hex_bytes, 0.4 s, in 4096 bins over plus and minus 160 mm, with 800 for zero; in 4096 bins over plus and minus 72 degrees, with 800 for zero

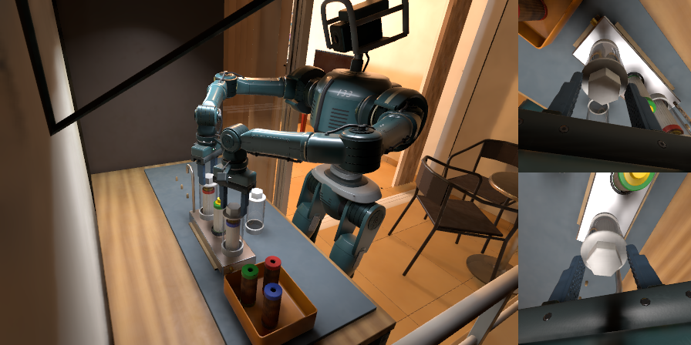R -138 470 896, 1 100 0, -44 0 -90, 55. L -40 471 722, 1 100 0, -87 0 50, 56. Base. Camera 671, 3 44 90, 100 -7 0

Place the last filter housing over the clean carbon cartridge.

80A7FC7A78008008007E38008008007FF8018057D3800800800
